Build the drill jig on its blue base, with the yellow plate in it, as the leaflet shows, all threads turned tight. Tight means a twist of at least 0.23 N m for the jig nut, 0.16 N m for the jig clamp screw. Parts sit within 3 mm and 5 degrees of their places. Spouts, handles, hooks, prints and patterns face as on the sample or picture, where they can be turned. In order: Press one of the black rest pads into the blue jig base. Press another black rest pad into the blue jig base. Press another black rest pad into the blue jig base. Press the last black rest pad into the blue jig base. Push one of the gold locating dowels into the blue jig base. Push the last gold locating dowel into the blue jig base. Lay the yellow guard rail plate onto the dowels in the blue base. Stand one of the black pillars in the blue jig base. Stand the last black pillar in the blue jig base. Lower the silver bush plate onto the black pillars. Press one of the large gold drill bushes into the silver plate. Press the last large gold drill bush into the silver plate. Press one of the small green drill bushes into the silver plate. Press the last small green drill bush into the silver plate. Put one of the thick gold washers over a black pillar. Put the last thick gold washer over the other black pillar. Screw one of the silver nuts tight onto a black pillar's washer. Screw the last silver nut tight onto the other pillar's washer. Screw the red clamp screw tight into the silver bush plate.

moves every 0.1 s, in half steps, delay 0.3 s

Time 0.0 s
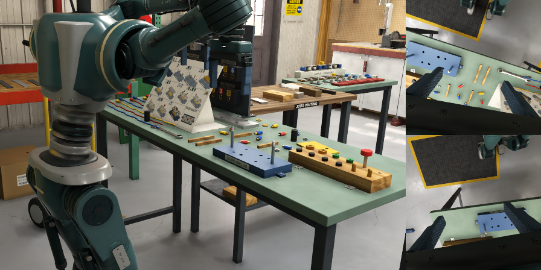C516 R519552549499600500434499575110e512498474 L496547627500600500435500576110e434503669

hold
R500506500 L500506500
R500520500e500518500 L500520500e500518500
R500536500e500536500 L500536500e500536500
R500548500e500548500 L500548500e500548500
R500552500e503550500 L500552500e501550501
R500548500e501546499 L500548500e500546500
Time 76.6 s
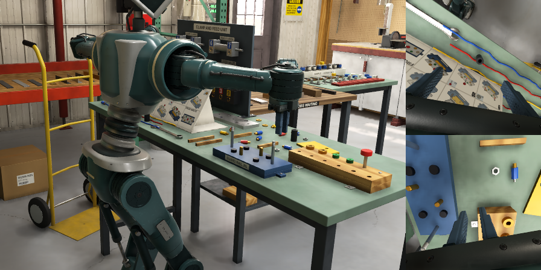C516 R571599621499600500570501571027e558545547 L447582733500600500419500558110e374545735

R591518561500524498540e518500589
R591520561500526498540
R587524558500524498532
R568540548500518498500
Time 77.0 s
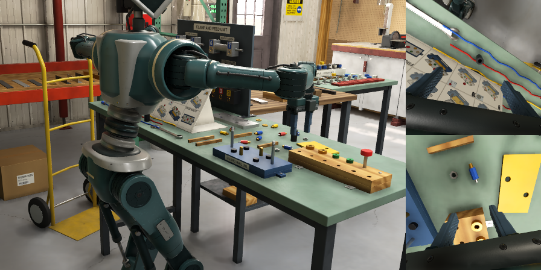C516 R590603634499600500581501558063e563547564 L447582733500600500419500558110e374545735

R548552531501512496500
R526550516
R511536506500502498500
R502518500
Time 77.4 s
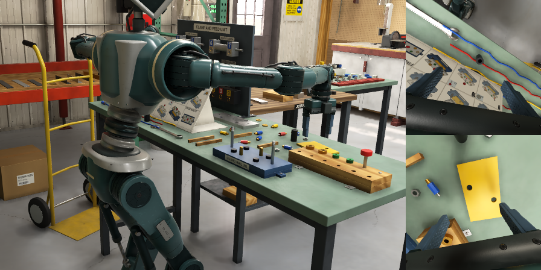C516 R607608646499600500590501544099e565549584 L447582733500600500419500558110e374545735

hold
hold
R500502500
hold
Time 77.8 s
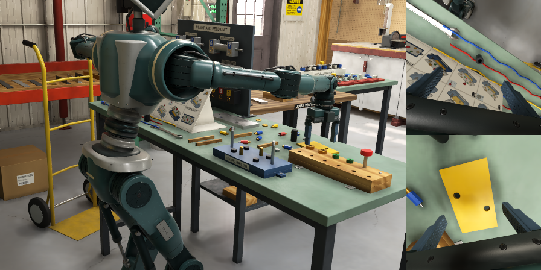C516 R610615648500600500591500541104e564552589 L447582733500600500419500558110e374545735

R500508502
R499516504
R499526506
R499532506
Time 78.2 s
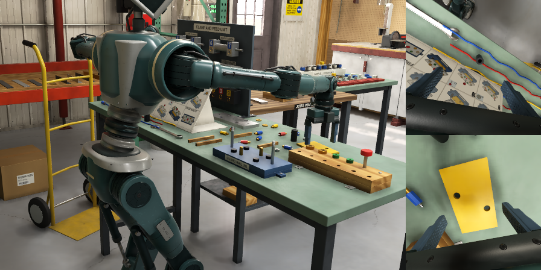C516 R610615648500600500591500541104e564552589 L447582733500600500419500558110e374545735

R499526504
R500516502
R500506500
hold
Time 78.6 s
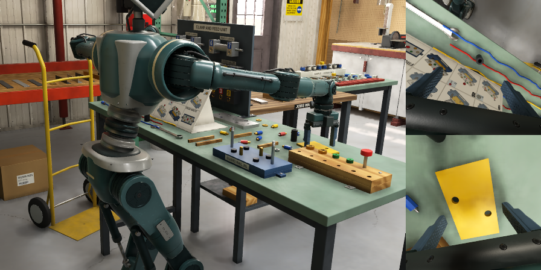C516 R610620649500600500591500541104e564555591 L447583733500600500419500558110e374545735

R500502500500500500460
R500502500500500500460
R500502500500500500460
R500502500500500500460
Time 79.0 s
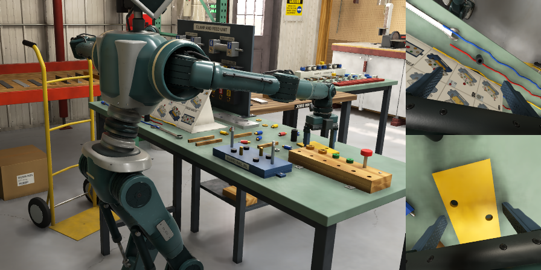C516 R610622649500600500591500541104e564556591 L447582733500600500419500558110e374545735

R500502500500500500460
R500502500500500500490
R500502500500500500490
R500502500500500500490
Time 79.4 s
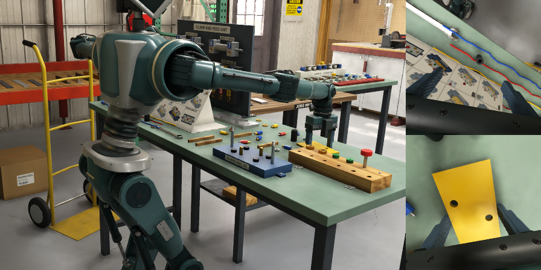C516 R610622649500600500591500541084e564556591 L447583733500600500419500558110e374545735

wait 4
R500490500
R498476498
R493446495
R479422489
R455416474502496500500
R431430456500494500500
R417452444500492500500
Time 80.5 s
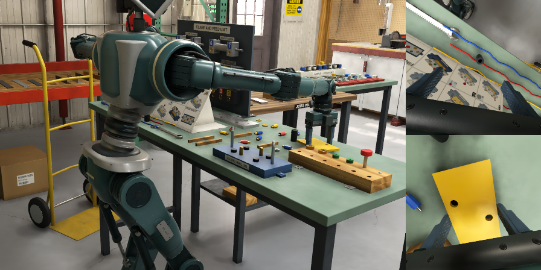C516 R609616648500600499591500541084e564554589 L447583733500600500419500558110e374545735

R407468441502492500500
R405478439502492502500
R405480439500492502500
R405482439500492502500
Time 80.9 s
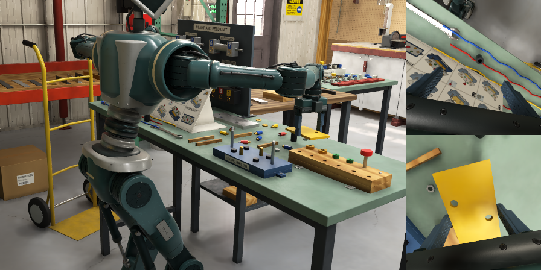C516 R595604639501600500589499546084e565548572 L447582733500600500419500558110e374545735

R401482438500492502500
R403482439500492502500
R403482439500492500500
R403482439502492500500
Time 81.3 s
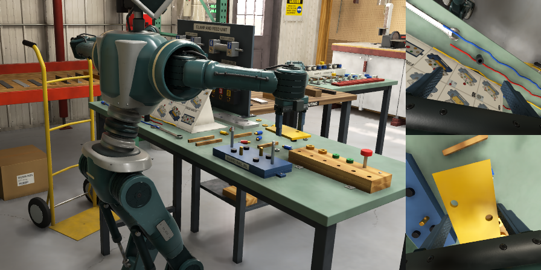C516 R575601626501600500586500551084e561547554 L447583733500600500419500558110e374545735

R407488441502492502500
R420508449500492502500
R439530461500494502500
R467536477
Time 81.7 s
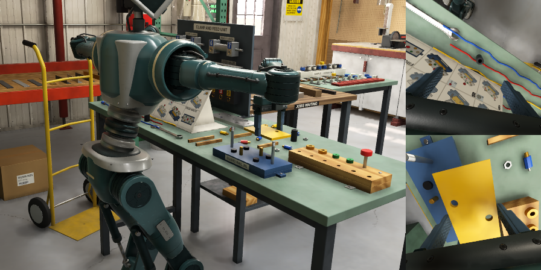C516 R555598613501600500583499556084e553546539 L447583733500600500419500558110e374545735

R487528492500498502500
R498514500
hold
hold
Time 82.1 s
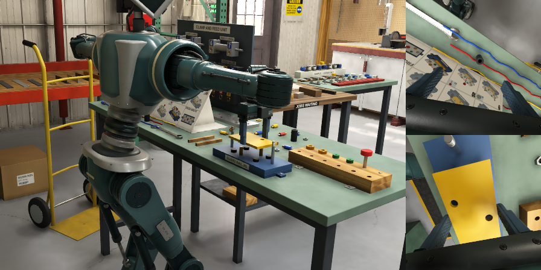C516 R545604605500600500581500558084e547546530 L447582733500600500419500558110e374545735

hold
R498502502
R498510502498500498500e505498505
R498514502e505500507
R498512502e504496503
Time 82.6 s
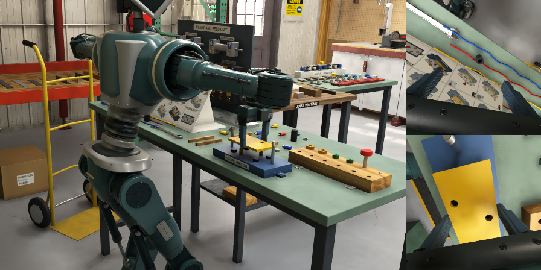C516 R545606606500600500581500559084e547547531 L447582733500600500419500558110e374545735

R498514500
R498514498
R500514498
R500512498
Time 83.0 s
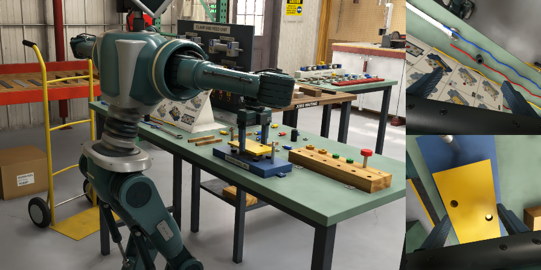C516 R545609606501600499581500559084e548547532 L447582733500600500419500558110e374545735

hold
R498498500
hold
hold
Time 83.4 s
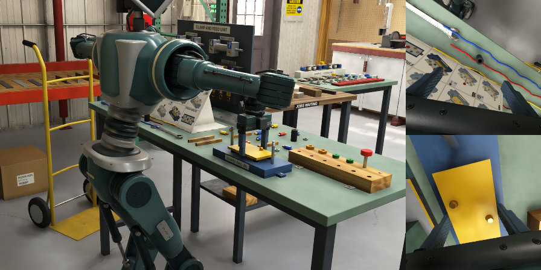C516 R545613606501600499581500559084e548548532 L447583733500600500419500558110e374545735

R498502500500500500514
hold
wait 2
R500496500
R500486500
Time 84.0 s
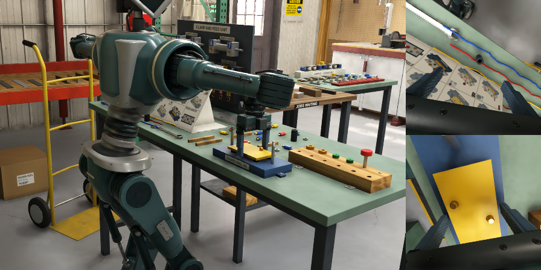C516 R544613606501600499581500559098e548548532 L447583733500600500419500558110e374545735

R503468504
R509448511
R522446531500500500460
R540456560500500500460
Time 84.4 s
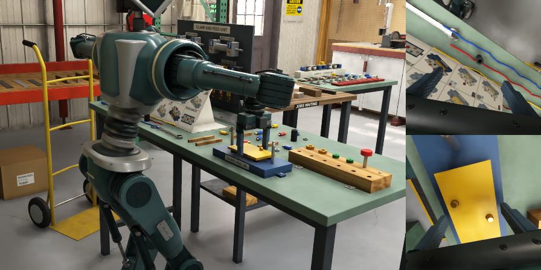C516 R544611606501600499581500559098e548547532 L447583733500600500419500558110e374545735

R554474580500500500460
R559486587500500500460
R559494587500500500463
R561494589
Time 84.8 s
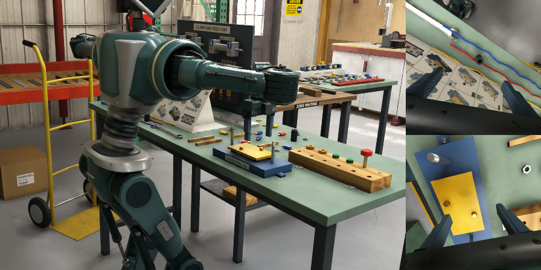C516 R550601614501600499581500559079e552546537 L447583733500600500419500558110e374545735

R561494589e529492585
R561494587
R561494587
R561496587
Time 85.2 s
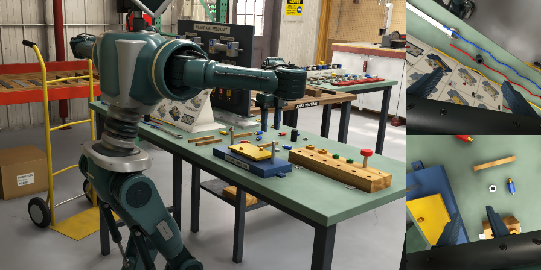C516 R563599633500600499581500559043e561546556 L447583733500600500419500558110e374545735

R561496587
R561494587
R561496587
R563500587
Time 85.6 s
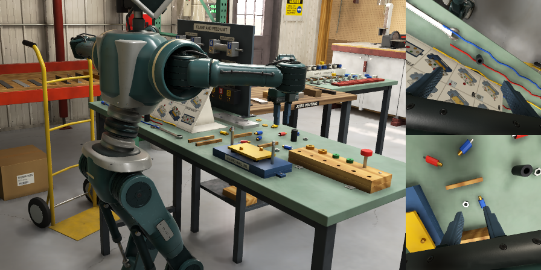C516 R575598651500600499581501559038e565545574 L447583733500600500419500558110e374545735

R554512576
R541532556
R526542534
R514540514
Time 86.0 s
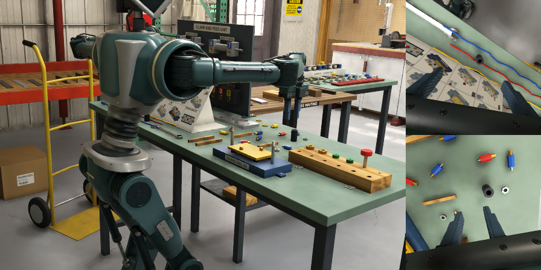C516 R587598669500600499581501559038e564545596 L447583733500600500419500558110e374545735

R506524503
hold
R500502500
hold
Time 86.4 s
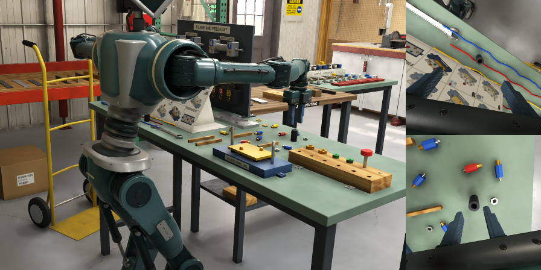C516 R592605675500600499581500559038e560548607 L447583733500600500419500558110e374545735

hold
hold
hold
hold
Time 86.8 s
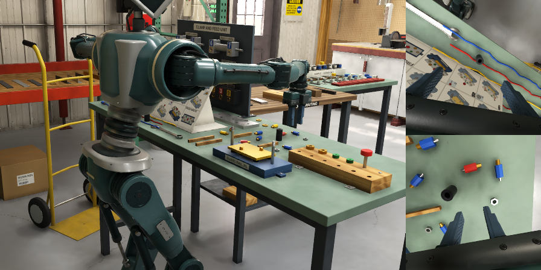C516 R592605676501600500581500559038e560548607 L447583733500600500419500558110e374545735

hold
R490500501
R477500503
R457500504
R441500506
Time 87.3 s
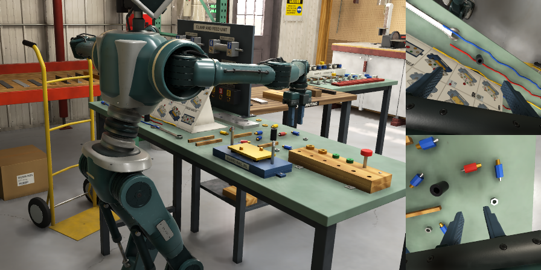C516 R592605676501600500581500559038e560549607 L447583733500600500419500558110e374545735

R430500509
R430500509
R447500507
R467500504
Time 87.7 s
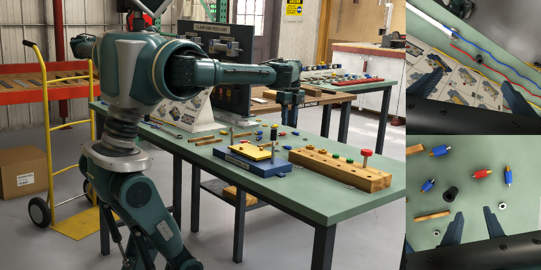C516 R584605676501600500581500559038e561549604 L447583733500600500419500558110e374545735

R486500502
hold
hold
R498506500
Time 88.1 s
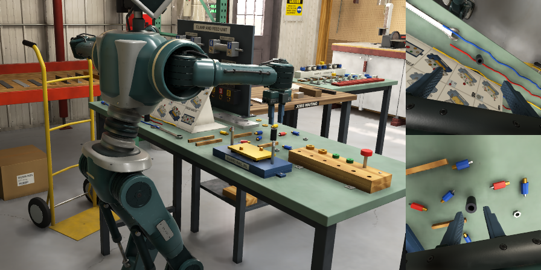C516 R572605678501600499581500559038e562549603 L447583733500600500419500558110e374545735

R498514500
R498528498
R498538498
R498540498
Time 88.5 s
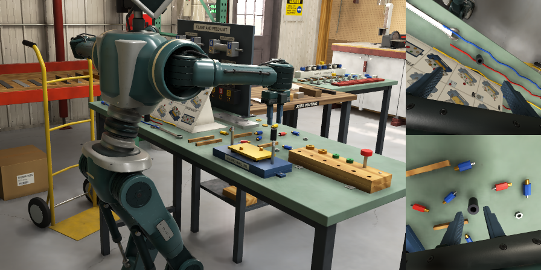C516 R572606678500600499581500559038e562549603 L447583733500600500419500558110e374545735

R500534500
R500522500
R500514500
hold
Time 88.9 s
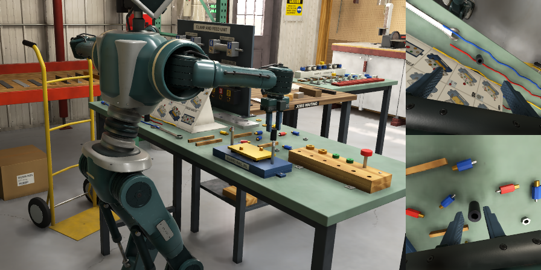C516 R571613677500600499581500559038e561552603 L447583733500600500419500558110e374545735

hold
hold
R500500500502500500462
hold
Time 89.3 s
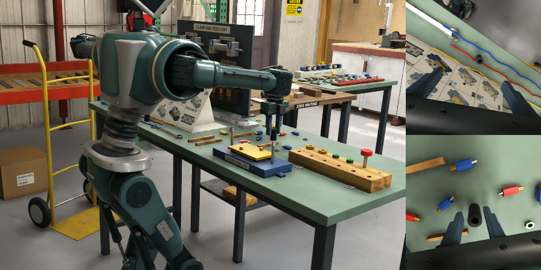C516 R571616677500600499581500559038e561554603 L447583733500600500419500558110e374545735

R500500500
hold
hold
hold
hold
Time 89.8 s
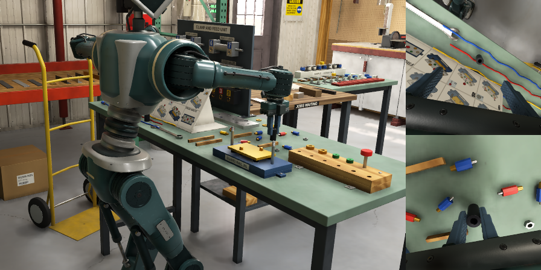C516 R571616677500600500581500559024e561554603 L447583733500600500419500558110e374545735

hold
R500488500
R498474498
R498452484
R495438463
R491440432
R486452409
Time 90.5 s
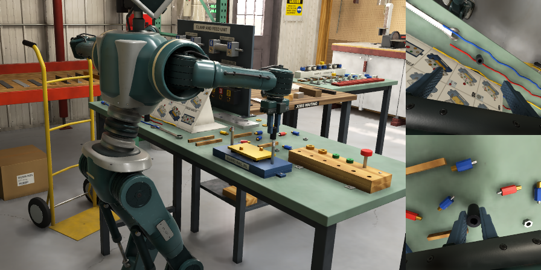C516 R571614677500600500581500559023e561553603 L447583733500600500419500558110e374545735

R484460395
R482464393
R482466391e497480391
R482466391e488482395
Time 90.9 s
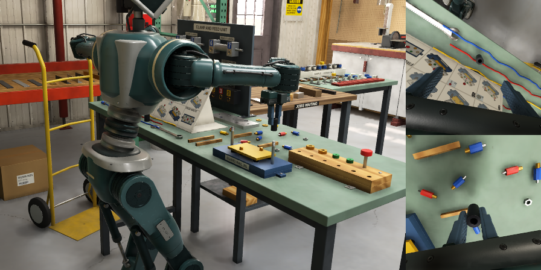C516 R570602665501600501581499559023e565548589 L447583733500600500419500558110e374545735

R483466389e480486396
R484466391e471490397
R484468391e463488398
R482466391
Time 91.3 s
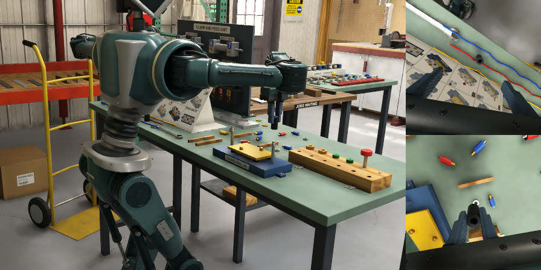C516 R566595642501600501581499559023e564544567 L447583733500600500419500558110e374545735

R482464391
R482466391
R485468389
R484472391
